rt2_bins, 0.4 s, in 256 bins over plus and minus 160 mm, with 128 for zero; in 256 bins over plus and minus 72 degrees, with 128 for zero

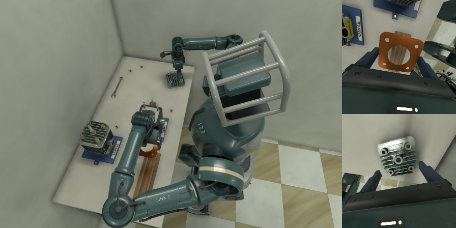R 303 -476 82, -1 0 -100, 40 -92 -1, 102. L 337 77 170, 1 0 -100, -100 1 -1, 103. Base. Camera 164 432 1016, 10 -53 -84, -98 -20 1

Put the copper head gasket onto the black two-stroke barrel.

0 128 128 128 128 128 128 18 133 58 162 128 128 128 26 128 128 128
